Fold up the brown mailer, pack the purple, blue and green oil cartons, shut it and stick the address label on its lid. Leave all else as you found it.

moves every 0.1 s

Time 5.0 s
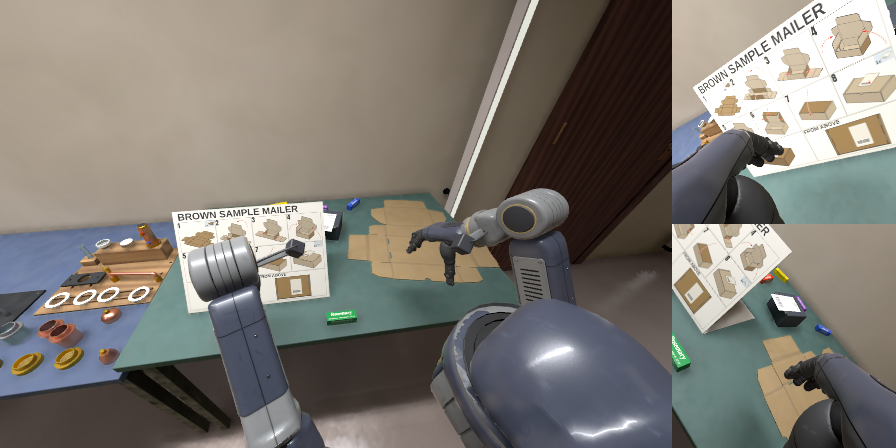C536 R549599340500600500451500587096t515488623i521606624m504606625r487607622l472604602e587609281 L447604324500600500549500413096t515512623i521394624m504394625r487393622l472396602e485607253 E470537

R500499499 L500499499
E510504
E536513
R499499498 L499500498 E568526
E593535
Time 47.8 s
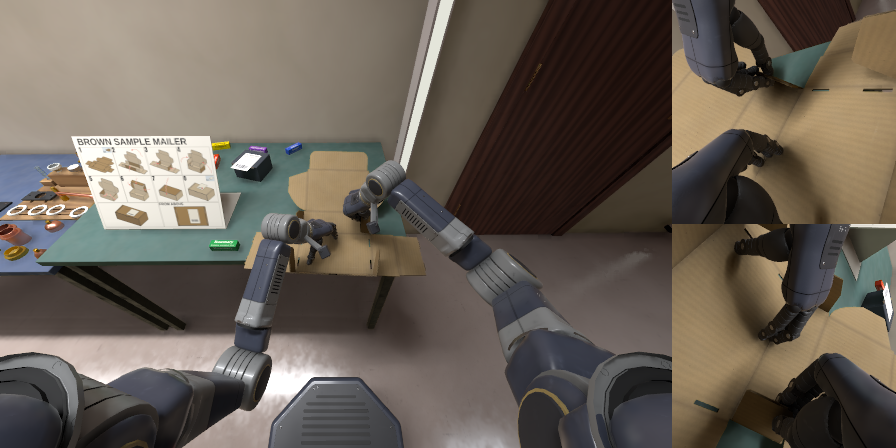C548 R515631372540586533410529532000t513542624i521553626m503553625r488547622l472549609e572598300 L482646354500600504439503421096t514517621i521394624m504387624r488393622l472397603e446630266 E500549

R496509477505509510500 Lt503478506m497507502
R497512479503508513500e511524473 Lt503477506m497508503
R496515483497509513500t508537479i497477488m502489495e505519479 Lt503477506m498510503
R495519488491510513500 Lt503476506m499511503
R495522491487511513500 Lm499512503r499500500
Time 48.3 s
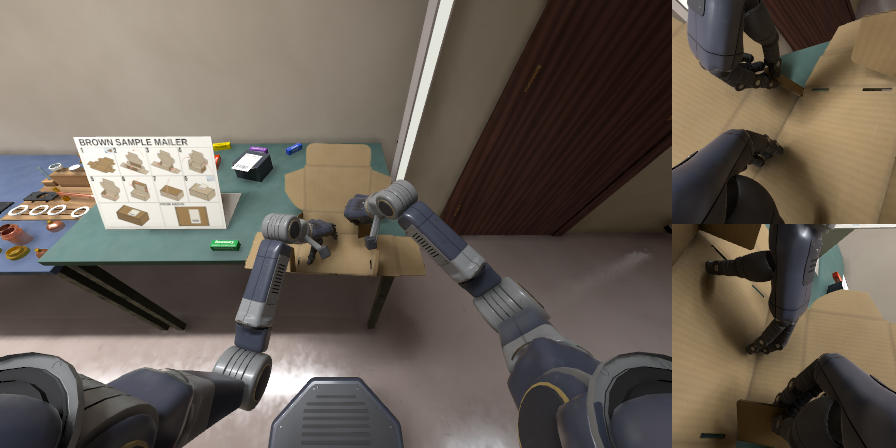C548 R513631368527590535413507548000t513541624i522552626m504553625r487547620l472549609e576607291 L482646354500600504439503421096t515515622i521394624m503387624r488393622l472397603e446630267 E500549

R495526491487511512500 Lt503475506m500513503
R495530492489510510500 Lm500514503
R496533492491509509500 Lt503475505m500515502
R500502503500500500500 L500502503500500500500t503475505m500515502
Lm500516502
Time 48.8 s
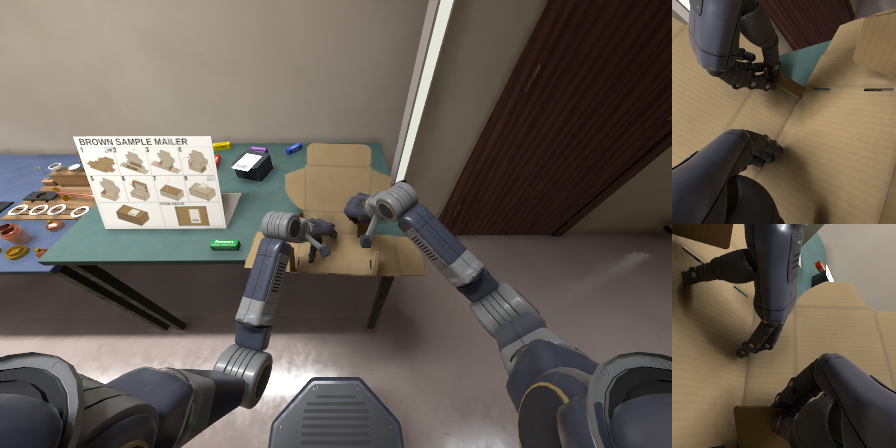C548 R513630368525591535416502555000t513541624i522551626m504554626r487549622l472549609e574609288 L482645354499600504439503421093t516505625i521394624m503399626r487394622l472397603e446629267 E500549

R499503501i497479490
R499503496496500502500 Lt501486502m501500500
Lt501488502m501496500
Rt508537479r501497498 Lt500491502m501493500
Lt500493501m500493499
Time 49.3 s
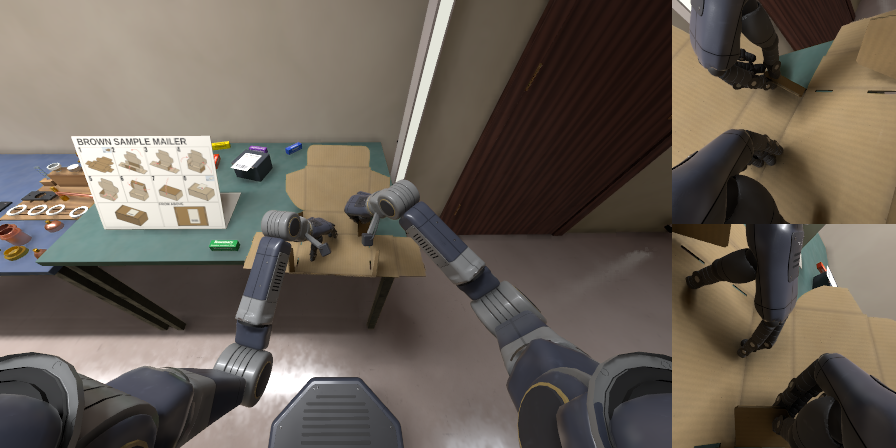C548 R513630368523592533416502555000t512541624i521552626m504555626r487549622l472549609e575609288 L482645354499600504439502421092t516503626i521394624m504398626r487394622l472397603e446629267 E500549

Lt500495501m500495499
Lt500497500m500497499r500499500
Lt500498500
Lt499500500
Lt499501500
Lt499502500r501497499
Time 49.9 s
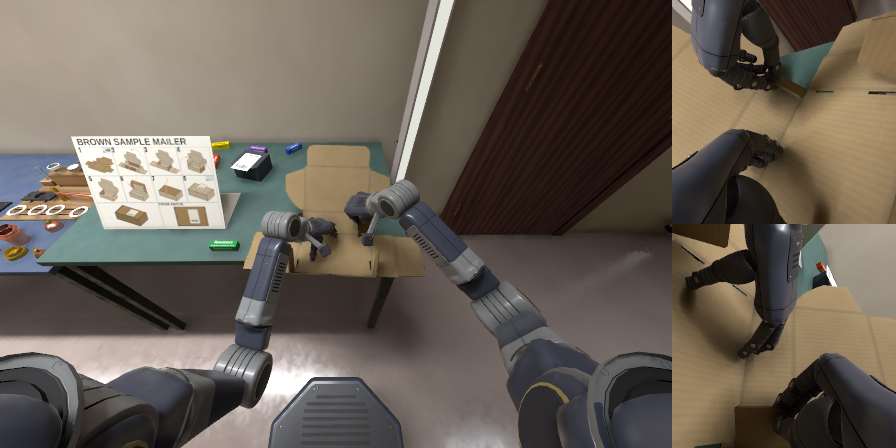C548 R513630368523592532416502555000t512541624i521552626m504555626r487549622l472549609e575609288 L482645354500600504439503421096t516505625i521394624m504394625r487395622l472397603e446629267 E500549

Rm501487493r501495498 Lt499504499
Lt499505498
Lt499506498
Lt499507498r499496499
R498503497 Lt499507498
L499505498t499506498r499496499
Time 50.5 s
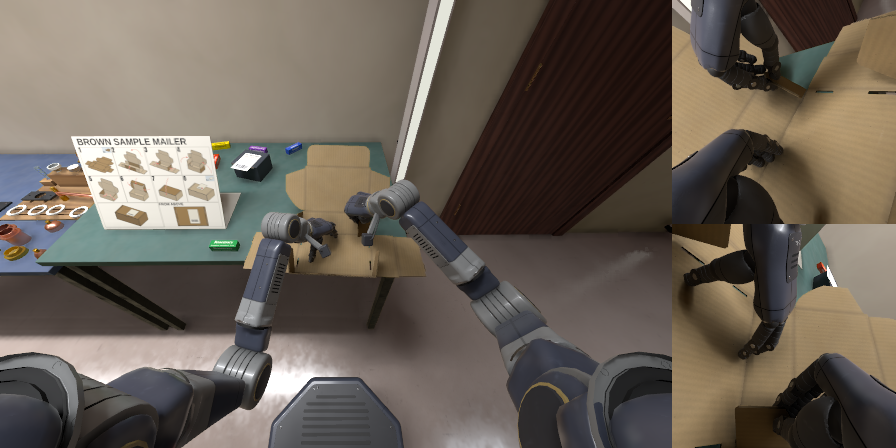C548 R513630368523592532416502555000t512541624i521552626m502555626r486549622l472549609e575609288 L482645354500600505439504421096t515510624i521394624m504394625r488394622l472397603e446629266 E500549

Lt500505498
hold
Rt509536480i498480490r502495498 Lt501504498r499496499
R500503499499496501500 L499506499t501503499
R503502501498488502500 L499510499
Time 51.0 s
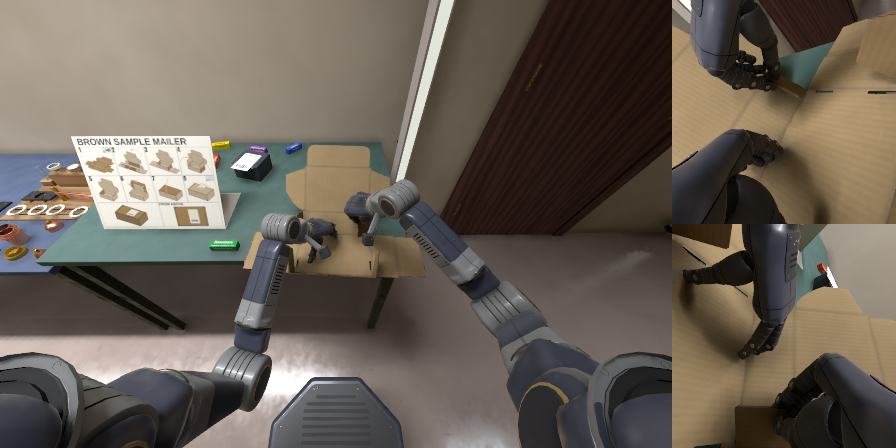C548 R513630368522592532415502553000t512541624i522551626m502554626r486548622l472549609e575609288 L482645354500600506439505421096t514514622i521394624m504394625r488394622l472397603e446630266 E500549

R506502502497483502500 L499512499t501501500r498496499
R507502504497481502500
R508502505498481502500r500501501 Lt502499500
R508502506498481502500 Lt502498501
R509503506498481502500
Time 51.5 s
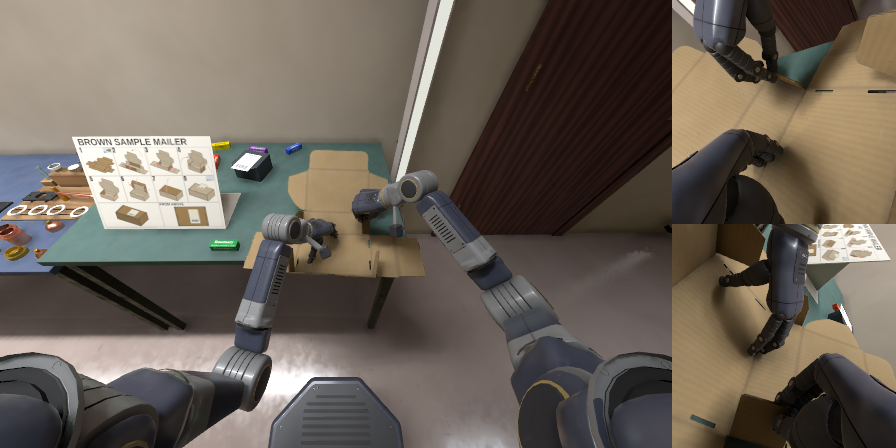C548 R516630371508594533403500523000t513542624i522553626m502554626r488546622l472549609e578605290 L482646354500600506439505421096t514515621i521394624m504394625r487393622l472397603e446630266 E500549

R510504506498480502500 Lt502497501r499496499
R511505507498480502500t507534482i497477489 Lt502496501
R512506507499481501500 Lr500498499
R509506506499485500500t506533482i497475488 Lt502495502r501502500
R505506503499492500500 Lt502497501m500499501r501503501
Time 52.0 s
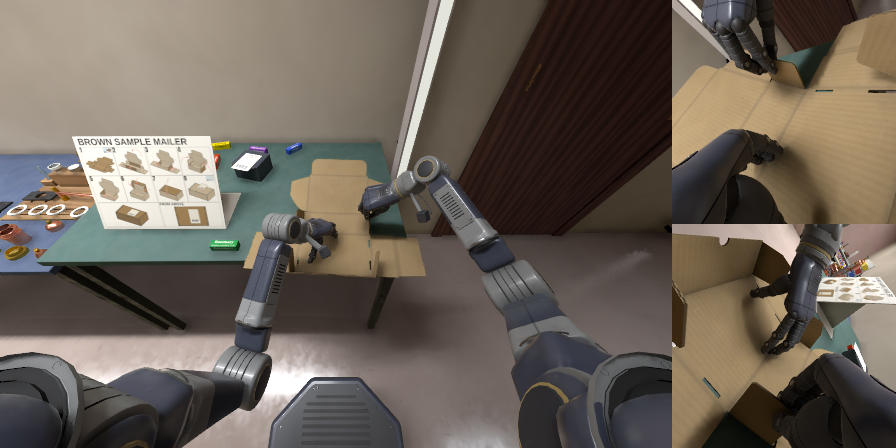C548 R521630374495595531400497491000t515543623i521555627m502554626r487547622l472549609e578599296 L483646354500600506439504421096t515515621i521394624m504394625r487390620l472397603e446630266 E500549

R502505500500497500500 Lt502498501r501503501
Rt504532482i498473487 Lt502500500
Lt502502499
R500505500 Lt501503499
Lt501504499m499499501
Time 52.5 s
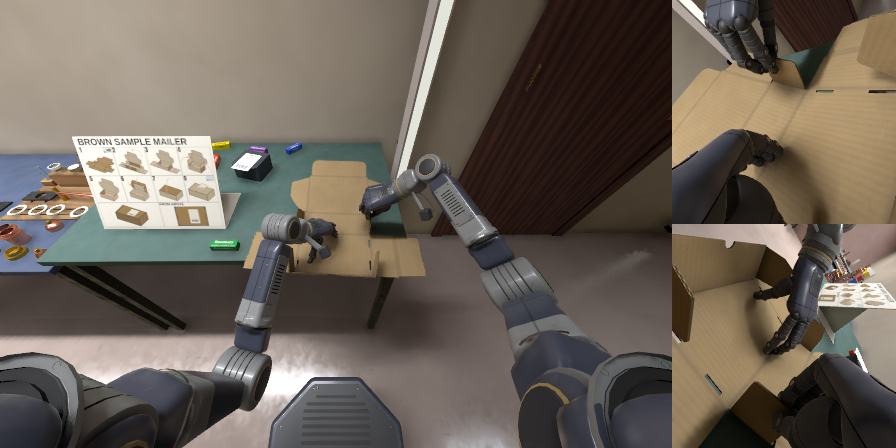C548 R522630374493595531401497489000t514543623i521555627m502553626r487547622l472549609e577598296 L483646355500600506439505421096t515516621i521394624m504394625r488393621l472397603e446630266 E500549

Lt502503499
Lt501502499m499498501
hold
R500503500t503532483i498473487m503488493 L499504497t502501499
R499502500 L499493497t502500499m499497500
R498501503500499499500 L499488497
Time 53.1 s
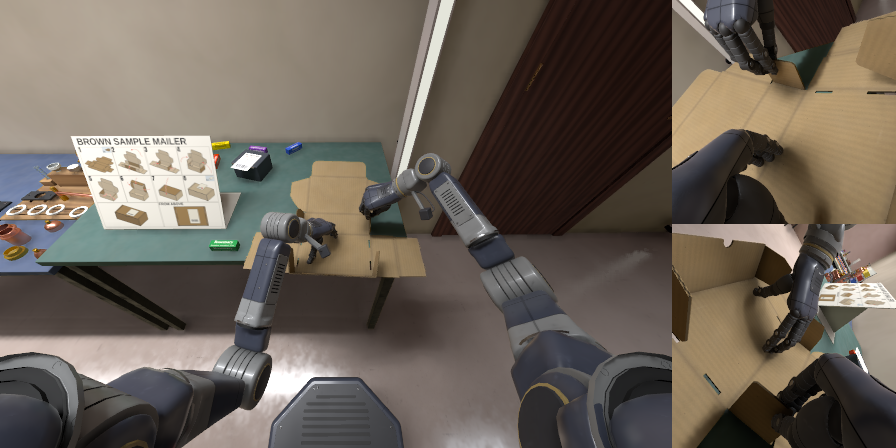C548 R521630374493595530401497489000t515543624i522555627m506554626r487547622l472549609e577598296 L482644353500600505439504421096t516517620i521394624m503392626r488393621l472397603e446629266 E500549

R497501506501497499500 L498490496499499500500t500497502m500500499
R497500509501496499500 L498497493499498499500t499497503m501501500
R496500511501495500500 L498500493499498499500t499497503m501501500
R496500509501496500500 L499504495500498499500t499498501
L499511497
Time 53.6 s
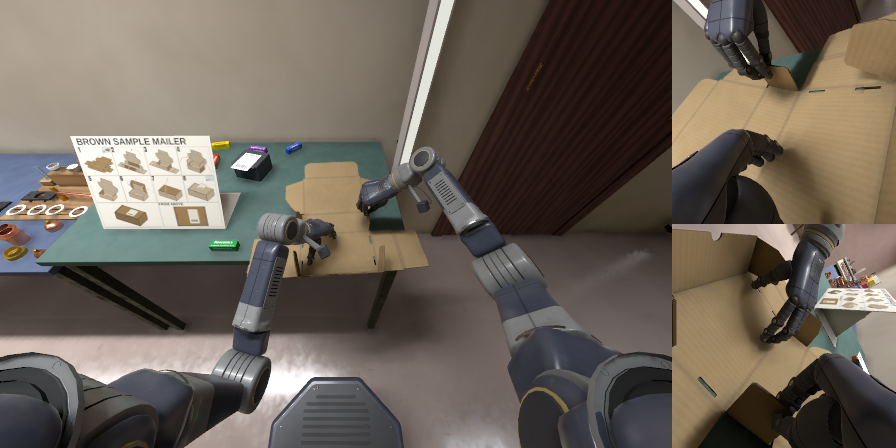C548 R520630379492595530402497483000t515543624i522554627m506554626r487547622l472549609e573594300 L482644351501600504441504419096t515512623i521394624m504393626r488393621l472397603e446630264 E500549

L499516498500500500500
L500518499
L499519499
Lm500499500
Lt501496501
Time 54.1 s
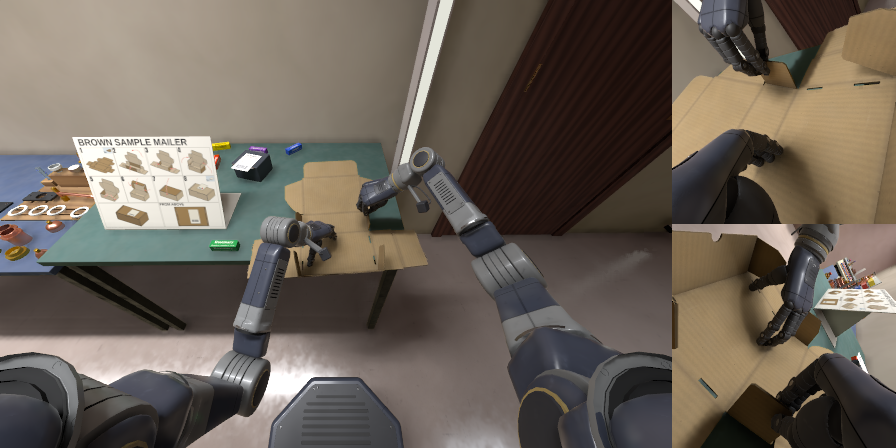C548 R520630379492595530402497483000t515543624i522554627m506554626r487547622l472549609e573594302 L482646352501600505442504419096t515516622i521394624m504395625r488393621l472397603e446630265 E500549

Lt501495502
Rt501532483i497475488 Lt501494502
Lt501493503m500497501
Lt501492503
L497506497
L498492497t501491503m499497501
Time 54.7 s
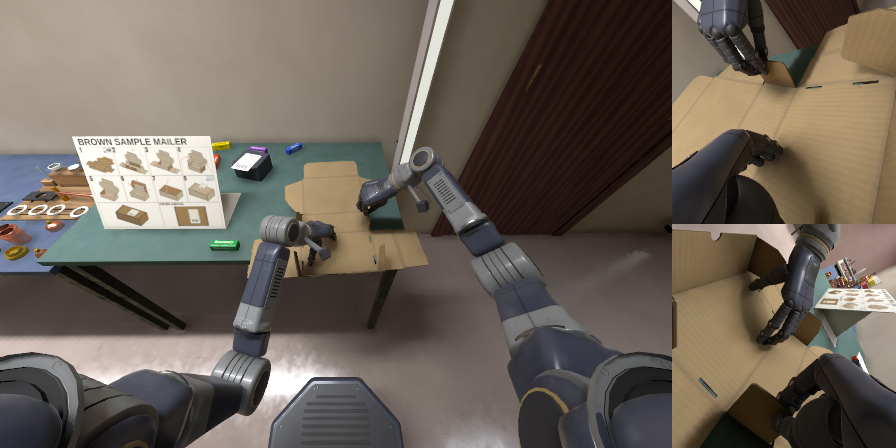C548 R520630379492595530402497483000t514543624i522554627m506554626r487547622l472549609e573594301 L482645351500600503441503419096t515512623i521394624m504392625r488393621l472397603e446630265 E500549

R499501501501501500500 L499488498
R500500500501504500500e504500497 L500491498501501499500t500498500m500501500
R500499498501506500500 L500496497t499504499
R500499499501506500500 L500499498500501500500
L500506499500501500500t499504499m500501500
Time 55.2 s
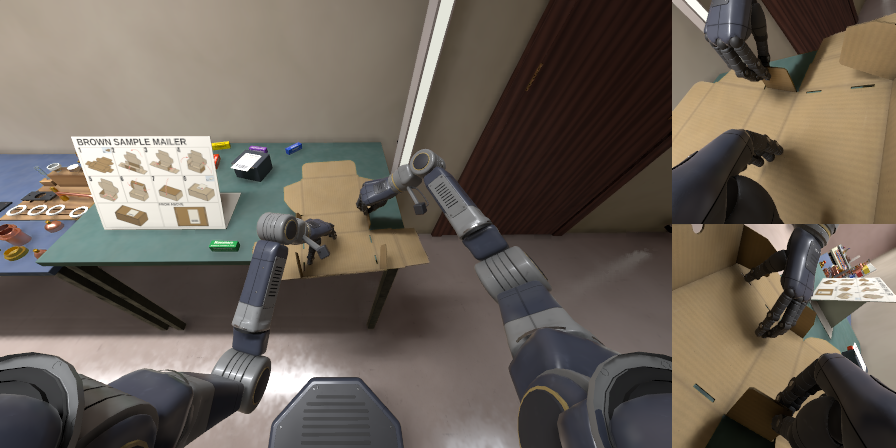C548 R520630379494595531401497490000t514542624i522554626m506554626r487547622l472549609e575595299 L482642350501600503440503420096t515510624i521394624m504393626r488393621l472397603e446630265 E500549

R500501500500501500500 L500514499
L500518499t500501500
L500517499
L499519498m500499500
Lt501496501
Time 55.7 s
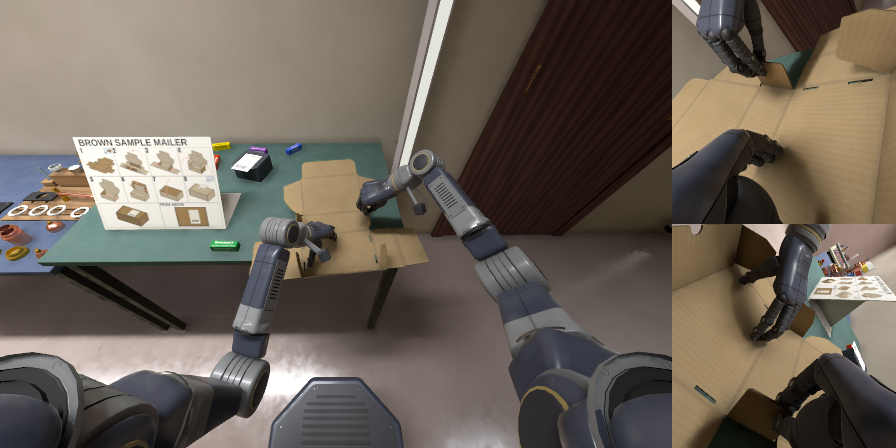C548 R520630380494595531400497491000t513542624i521554626m506554626r487547622l472549609e574595300 L482646352501600505440505420096t514516622i521394624m504396625r488393621l472397603e445630264 E500549

Lm500497500
Lt502494502
Lm500496501
Lt502493503
Lt502492503m500495501
L498515497t502491503
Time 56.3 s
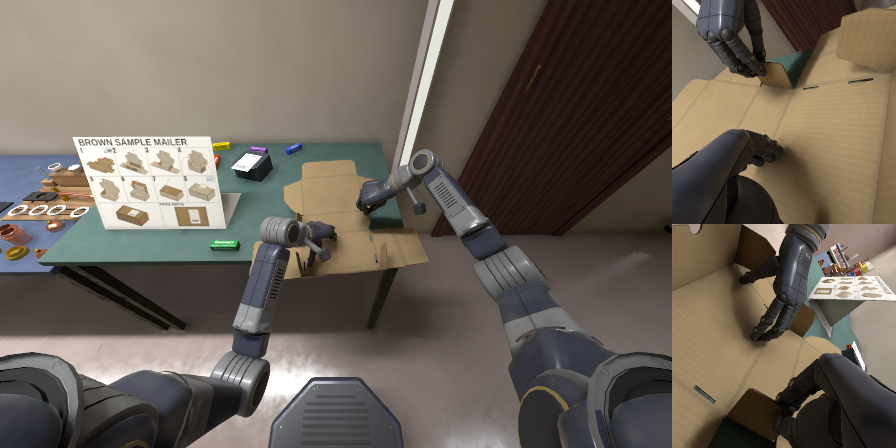C548 R520630380494595531400497491000t513542624i521554626m506554626r487547622l472549609e574595301 L482646352501600505440505420096t515515622i521394624m504396625r488393621l472397603e445630264 E500549

Rt503532483i497477489m499486492 L499508499m499494501
R500501500500501500500 L498505502499502500500t502492503
R500501499500504500500 L496505505500505500500
R501501498501506499500i496478489m496485491 L495505507500506500500t500492503
R501501497500507499500 L494504509500507500500m499499500
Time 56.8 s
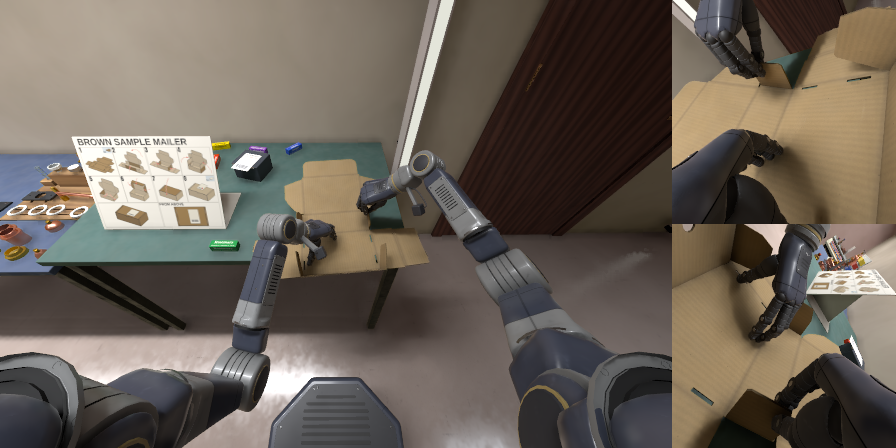C548 R520630379496595531400497496000t514542624i523553626m510554626r487547622l472549609e575596299 L481646353501600504436504424096t520514623i521394624m504390626r488393621l472397603e445630266 E500549

R501501498500506500500 L494503508500506500500t495491502m499501499
Ri496480490m496485490 L495502505
L497498502t493492502m500503500
Rt504532483m498485491 L498492500t492493501m500503500
Ri497478490m502490495 L499491499t494495501m501502500
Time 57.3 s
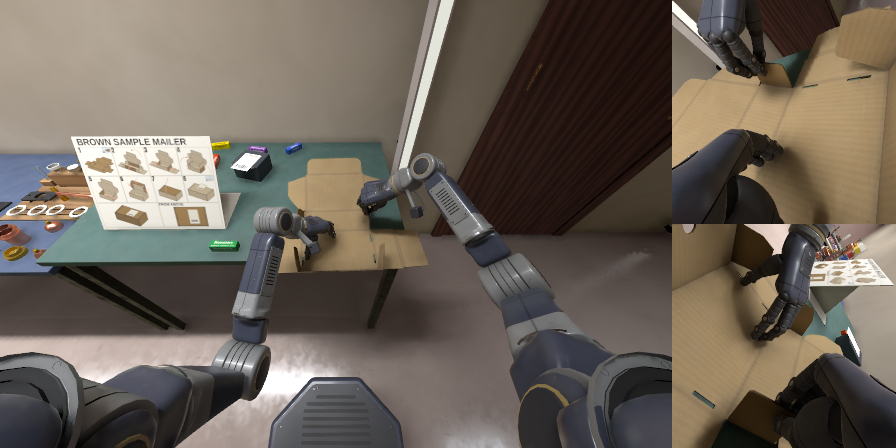C548 R520630379498595531400497502000t512542624i521553626m501554626r487547622l472549609e576597297 L480644355501600503432503427096t514506624i521394624m503392625r488393621l472397603e446628269 E500549

L500494498t499503499
Lt502506498
Lt503506498
Ri497478489m502489494 Lt502504499
hold
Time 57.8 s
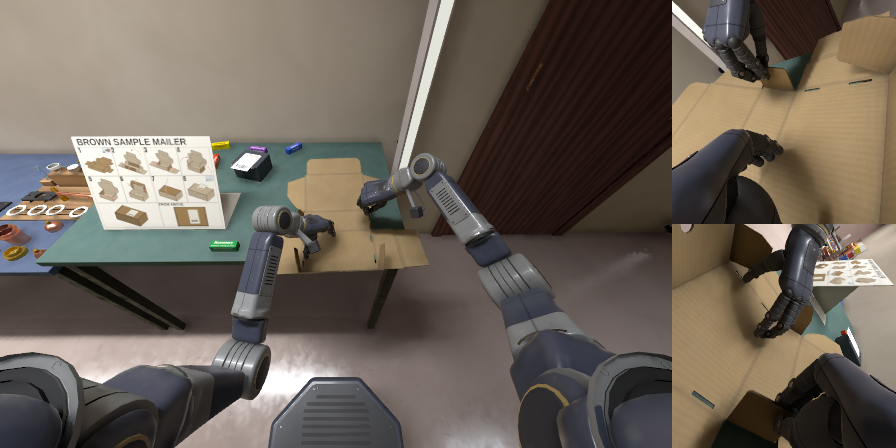C548 R520630379498595531400497502000t512542624i522553626m502554626r487547622l472549609e576597297 L480643354501600504432504427096t515512623i521394624m504393625r488393621l472397603e446628269 E500549

hold
L499499498
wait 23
Ri497477488m502488493
hold
hold
L503499496500497500500
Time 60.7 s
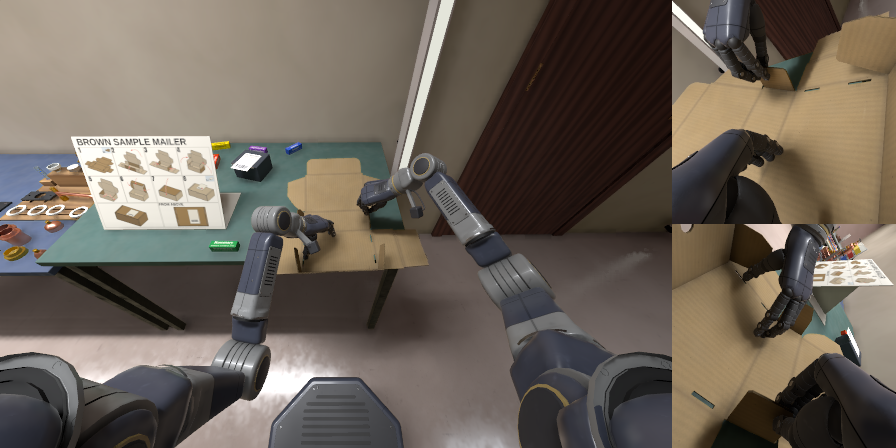C548 R520630379498595531400497502000t512542624i522553626m502554626r487547622l472549609e576597297 L480643354501600504432504427096t515512623i521394624m504393625r488393621l472397603e445628269 E500549

L508500491499492500500
L511500488499490500500
L511500487500490501500
L507505491500492501500
L503512496
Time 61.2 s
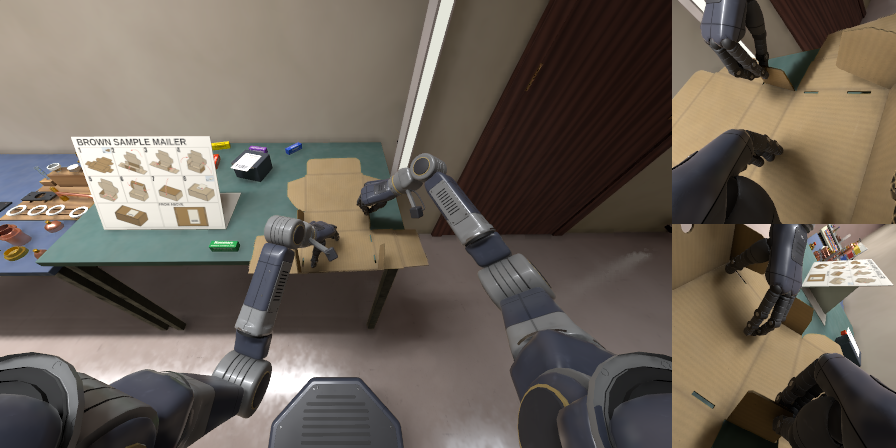C548 R520630379498595531400497502000t512542624i522553626m502554626r487547622l472549609e576597297 L484644349500600503445502417096t515512623i521394624m504393625r488393621l472397603e446630263 E500549

R499501498501496496500 L500516499
R499501496502491490500 L500517499
R498502495502487487500 L499518498
R497503495501486486500 Lm500499501
R496503493501489485500i497475488m502490495 Lt501496501m500498501
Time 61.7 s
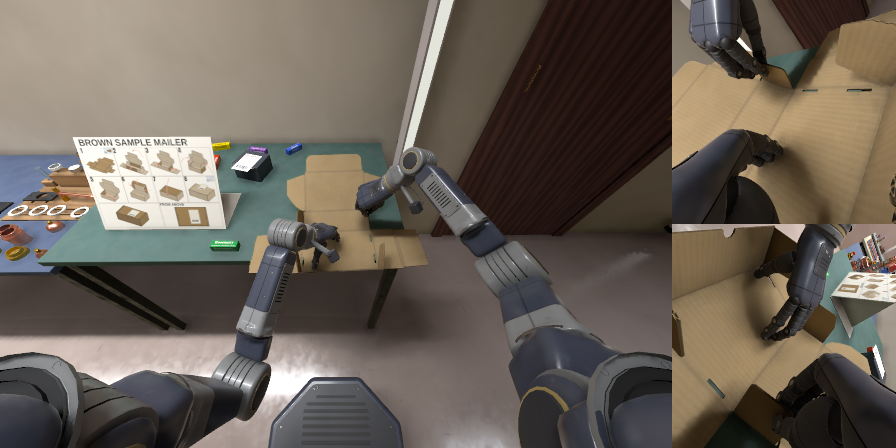C548 R520630378510593535403516484000t514542624i521555626m503552625r487547622l472549609e575593302 L485646351500600504445504417096t515515622i521394624m504395624r488393621l472397603e446630264 E500549

R494504489501493483500
R492505485501499485500t503532483i497474487m502492496e500493504 Lt501495502
R491507483502507488500 Lt501494502
R492509483502512492500 Lm500497502
R493510483503514497500 Lt501493502
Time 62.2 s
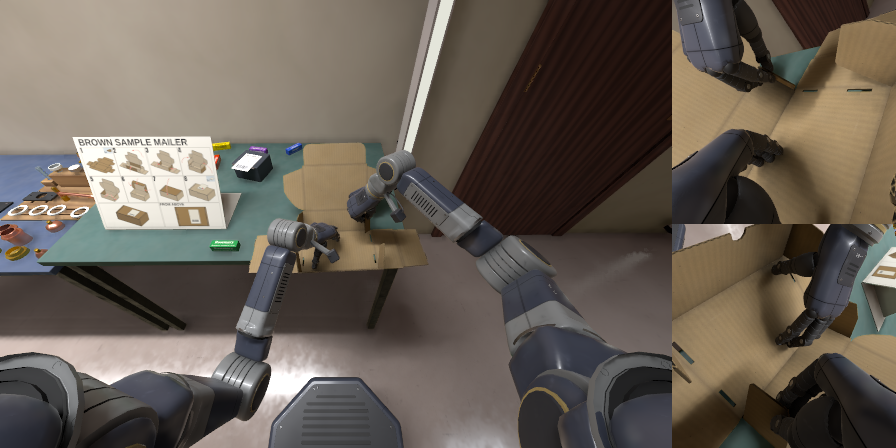C548 R517630371532587538407536495000t515541624i521555627m505550624r487547622l472549609e575591303 L485646351500600505445504417096t515515622i521394624m504395625r488393621l472397603e446631264 E500549

R496512482503512504500t501533483i497472486m500494497 Lt501492502m499496502
R499513480503508509500 Lm499496501
R500512484502504508500m500495498 Lt501491502
R499509492
Rm500496499 Lt501493501m500496500
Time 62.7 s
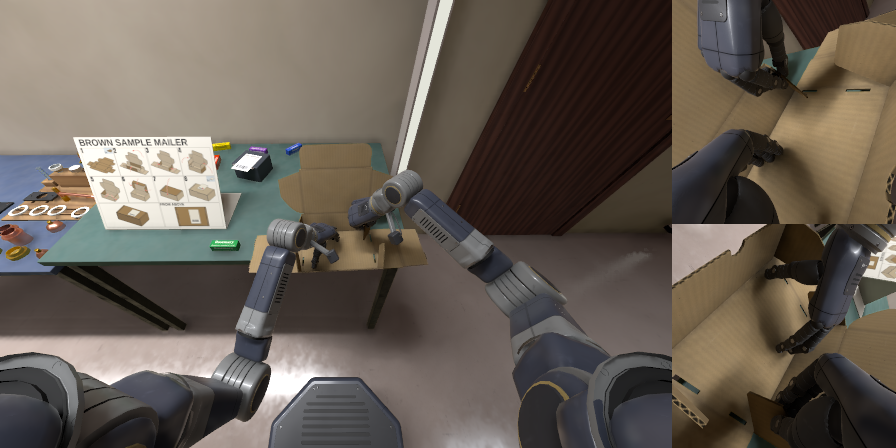C548 R517633366528587541404527508000t514541624i521555627m504550624r487547622l472549609e580600295 L485646351500600505445504417096t514513622i521394624m504394626r488393621l472397603e446631264 E500549

Lt502494501
hold
hold
hold
R497506498495505504500 Lm500497500
R496507497492510508500t500533483m500497499
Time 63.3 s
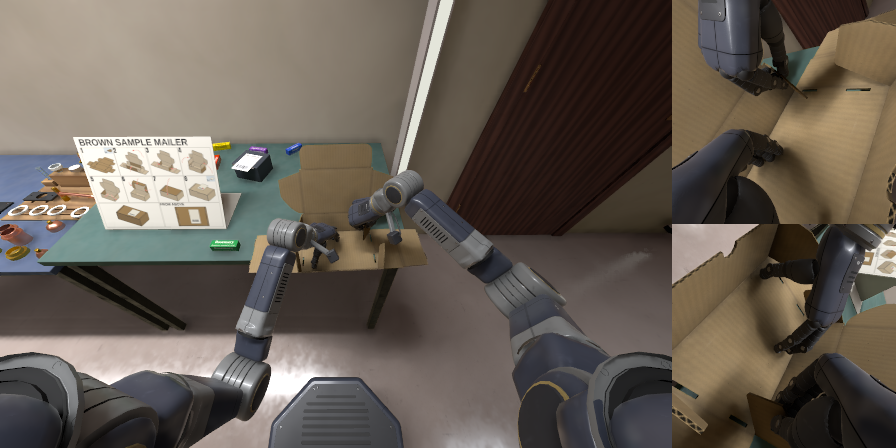C548 R516633365527589537404523513000t514541624i521555627m504550624r487547622l472549609e580600294 L485646351500600504445504417096t515514622i521394624m504393625r488393621l472397603e446631264 E500549

R495508497492513509500
R495508498494515509500
R494509499496516508500r501495497
R494510499497515508500e498510492
R495511499498513507500
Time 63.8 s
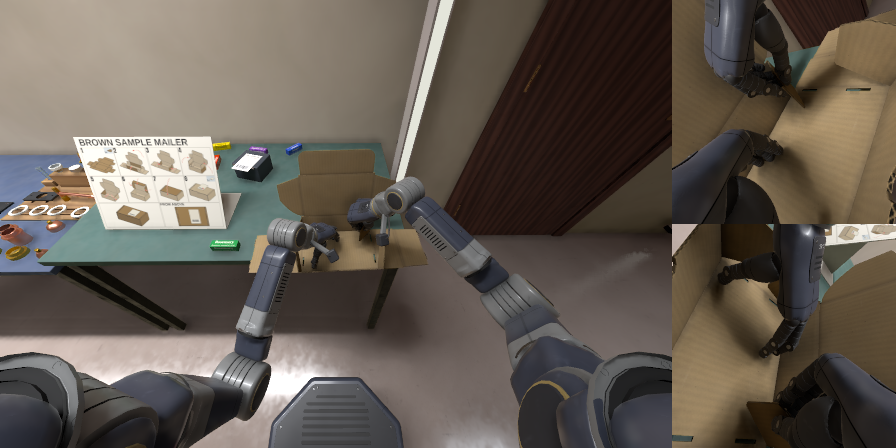C548 R514635365521594527408510538000t513541624i521555627m503551625r487547621l472549609e579605291 L485646351500600504445503417096t515514622i521394624m504393625r488393621l472397603e446631264 E500549

R497513500499512507500
R497515500500512508500
R498516500500511507500t507537479i498475488m502491495 Lt502494502
R499516501498507505500
R499515501
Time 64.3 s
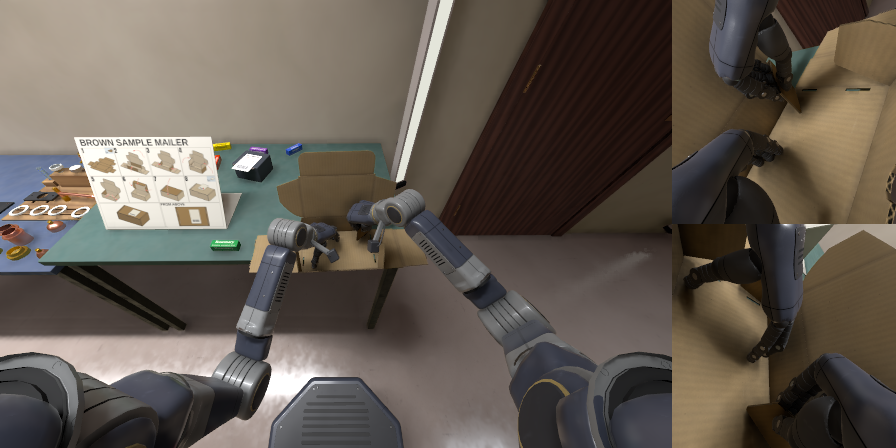C548 R513636365516594529415498553000t513542624i520555627m505552625r487548622l475548609e577611286 L485646351500600504445503417096t514513622i521394624m504393625r488393621l472397603e446631265 E500549

hold
Lt502495501m500498500
hold
Lt503495501
L498517499m500499501
L497503498
L496485496
L496467496t502497501m500503501
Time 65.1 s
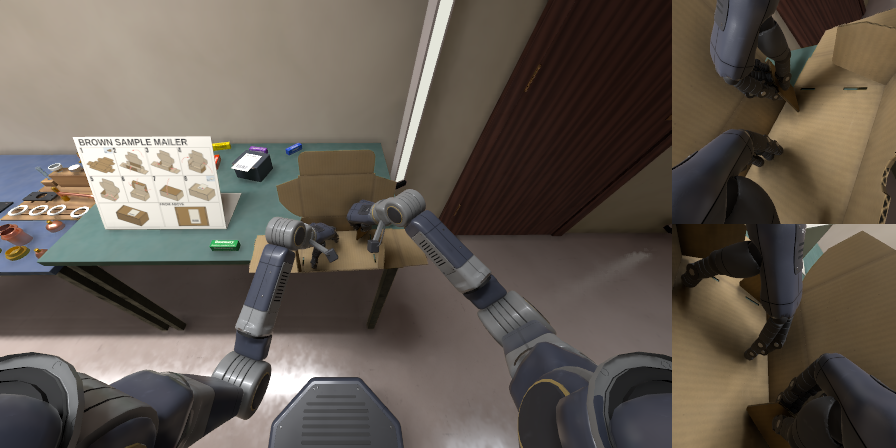C548 R513636365516594529415498553000t513542624i520555627m506552625r487548622l475547609e577611285 L484643349499600502445502417096t517509623i521394624m504391626r488393621l472397603e446630265 E500549

L496456496t499502500m500502500
L496456496t498504500
L495458496
L482471493497497495500
L465486489494492489500
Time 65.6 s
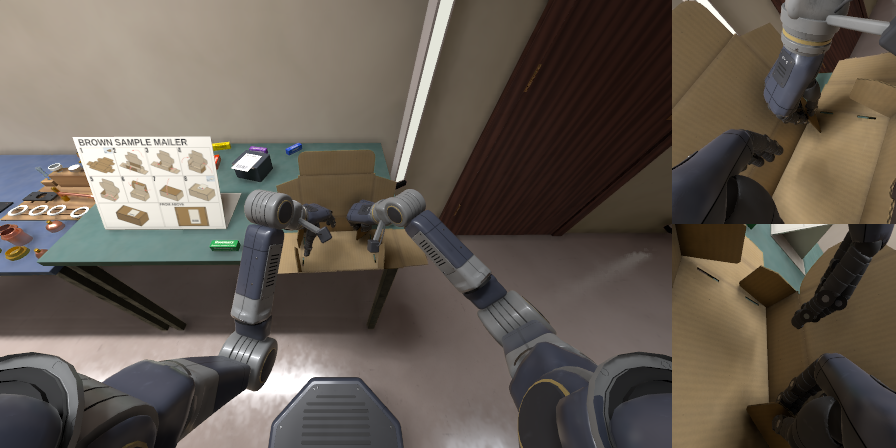C548 R513636365516595529415498553000t513542624i520555627m506552625r487548622l476547609e577611285 L479622346503600502446503416096t515512623i521394624m504393626r488393621l472397603e448627274 E500549

L456496486492490487500
L455497485492490487500
L455498486492490486500
L455498486492490486500
L457504485493489486500
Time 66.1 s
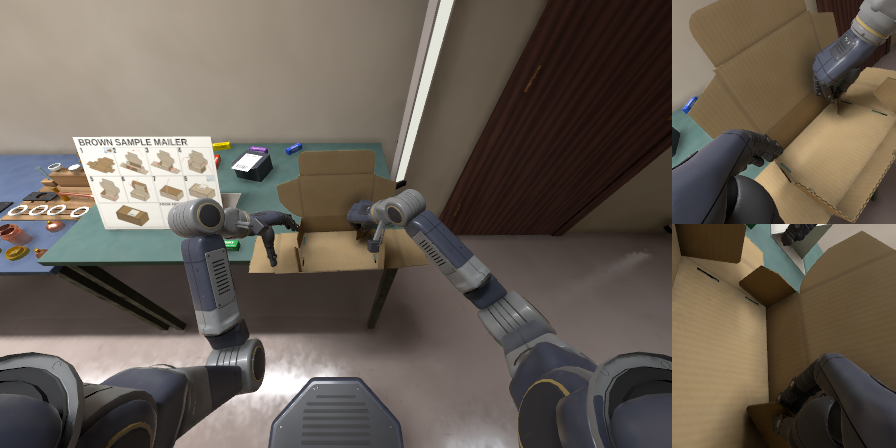C548 R513636365516595529415498553000t513542624i520555627m506552625r487548622l476547609e578611285 L457619337529595491464502407096t515512623i521394624m504393626r488393621l472397603e443629270 E500549

L460511485495489486500
L463519485496489486500
L465524486498489486500
L466527486499489486500
L466528485499488485500
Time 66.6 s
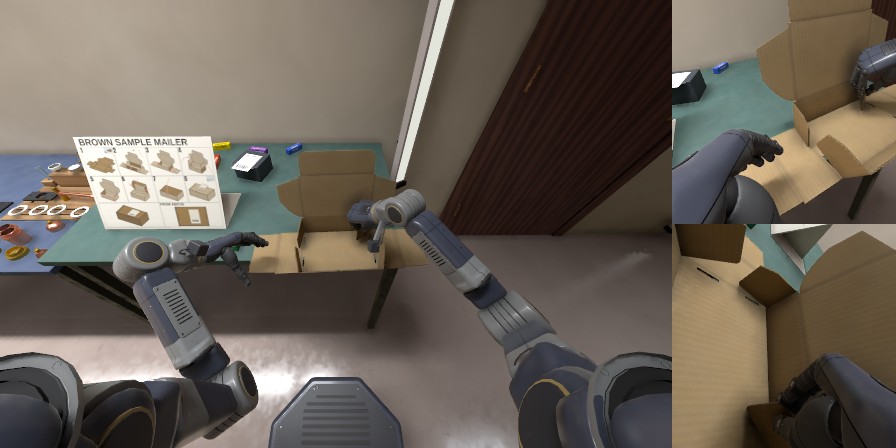C548 R513636365516595529415498553000t513542624i520555627m506552625r487548622l475547609e578611285 L437628329555583495485504401096t515512623i521394624m504393626r488393621l472397603e440632258 E500549

L467528484498488485500
L468529485498489486500
L473536488499491489500
L482545491499493492500
L503542496499496495500
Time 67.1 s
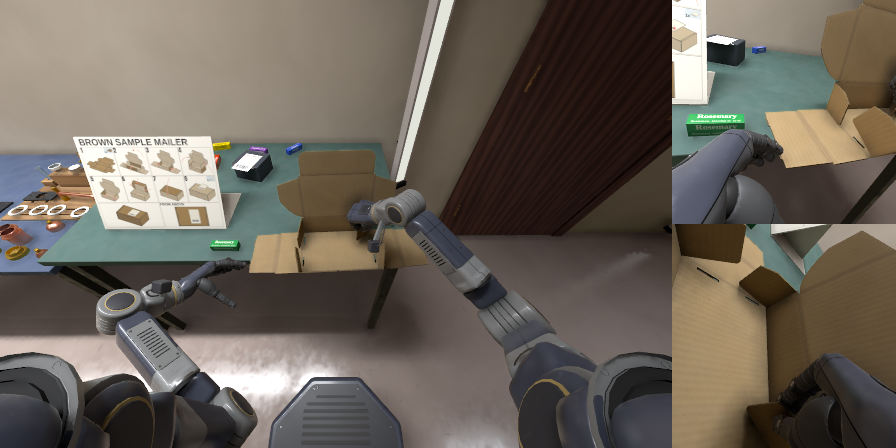C548 R513636365516594529415498553000t513542624i520555627m506552625r487548622l475547609e578611285 L423646322573568505505503400096t515512623i521394624m504393626r488393621l472397603e442634247 E500549

L524531500
L525502502501500501500
L513471502502500502500
L508458503505502504500
L511460503509504506500
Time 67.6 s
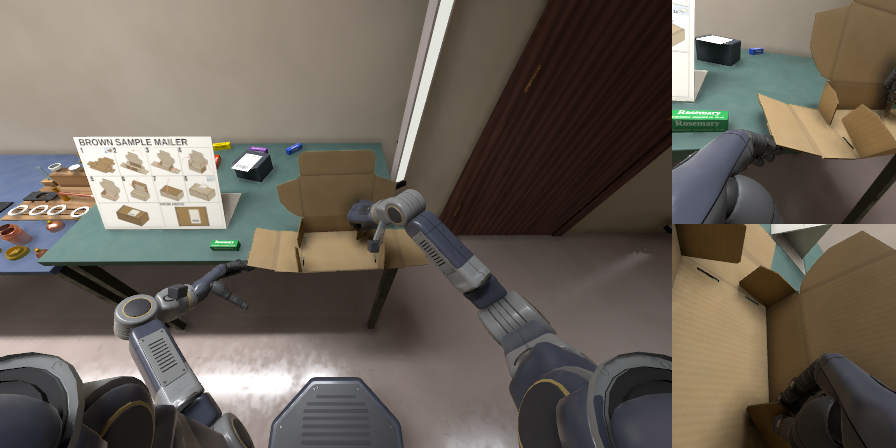C548 R513636365516594529415498553000t513542624i520555627m506552625r487548622l476547609e578611285 L431643322573568508505506400096t515512623i520394624m504393626r488393621l472397603e443633239 E500549

L514467505512505507500i501500500
L515475506514506508500
L518481507515506509500
L521485507516504508500i502499500
L524489508517504507500
